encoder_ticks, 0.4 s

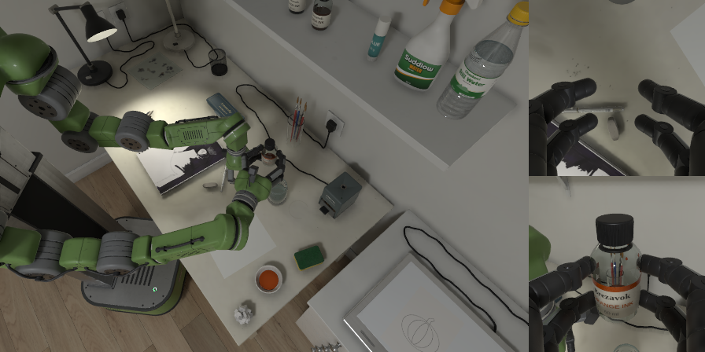R joints -10 23 46 49 95 -86 58, 666 129 368, 27 95 -15, 96 -27 -1, 34, tips 18 -25 145, 18 25 146, -18 25 145, -18 -25 146. L joints 0 1 84 22 130 136 -144, 560 196 136, 0 -1 -100, -6 -100 1, 36, tips 19 26 146, 18 -26 146, -18 -26 147, -18 26 147. Torso joints 635. Camera 707 -339 1081, -6 49 -87, 99 10 -1
1939,2308,2571,2600,3127,1073,2708,34,18,-25,145,18,25,146,-18,25,145,-18,-25,146,2048,2061,3005,2293,3523,3592,410,36,19,26,146,18,-26,146,-18,-26,147,-18,26,147,635

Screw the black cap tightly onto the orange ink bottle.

1905,2408,2621,2564,3023,1105,2837,19,18,9,128,17,-21,120,-19,-21,120,-19,23,117,2048,2061,3006,2293,3523,3592,410,36,18,26,146,18,-26,146,-18,-26,147,-18,26,147,635
